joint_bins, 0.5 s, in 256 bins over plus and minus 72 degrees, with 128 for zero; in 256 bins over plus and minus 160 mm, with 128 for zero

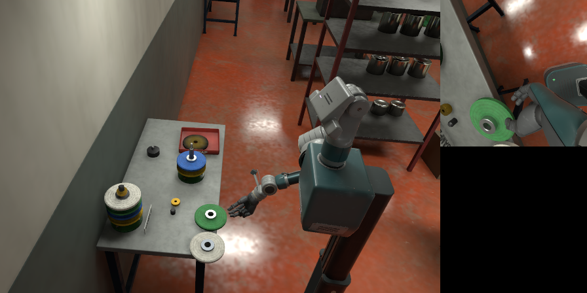R joints -42 32 4 109 40 -30 144, 319 -281 28, 83 46 -30, -16 -32 -93, 40, tips 15 28 125, 21 85 126, 4 81 125, -10 40 66, -22 39 60. Torso joints 855. Base. Camera 315 764 1246, 6 -78 -63, -99 -13 6

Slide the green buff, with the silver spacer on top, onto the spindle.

129 128 128 127 128 128 128 105 128 128 128 128 128 128 128 128 128 128 128 128 128 128 128 128 128 128 128
